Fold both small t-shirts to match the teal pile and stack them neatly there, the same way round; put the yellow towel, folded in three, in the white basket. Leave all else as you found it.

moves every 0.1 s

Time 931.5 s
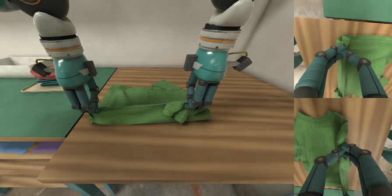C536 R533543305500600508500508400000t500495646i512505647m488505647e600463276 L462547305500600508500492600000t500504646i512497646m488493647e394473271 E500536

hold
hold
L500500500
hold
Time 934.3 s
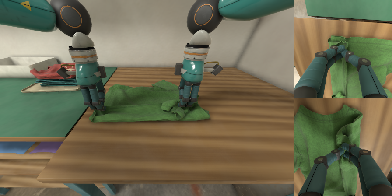C536 R533553318500600497500497400000t500495646i512505647m488505647e591470280 L461554315500600496500504600000t500503646i512497646m488493647e401478275 E500536

R501507507 L500505505499500500500
R500505506499500500500 L500504503499500500500
R500503505 L500503502499500500500
R500502502
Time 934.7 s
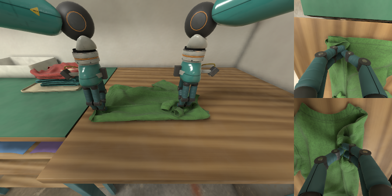C536 R533555321500600495500495400000t500495646i512505647m488505647e589472281 L461556316500600495500505600000t500503646i512497646m488493647e402479275 E500536

hold
L500500500
R500500500
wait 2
R500500501 L500500501
L500500503
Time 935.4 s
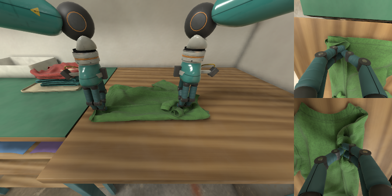C536 R533555321500600495500495400000t500495646i512505647m488505647e589472281 L461556316500600495500505600000t500503646i512497646m488493647e402479276 E500536

R500500501 L500500504
R500500502 L500500505
R500501503 L500501506
R500501503 L500501506
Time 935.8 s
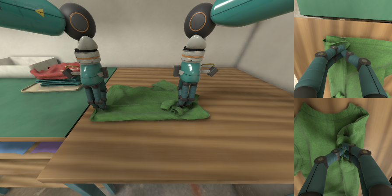C536 R533555322500600495500495400000t500495646i512505647m488505647e589472281 L461556318500600495500505600000t500503646i512497646m488493647e404479276 E500536

R500501503 L500501506
R500500503 L500501507
R500500502 L500501506
R500501502 L500500505
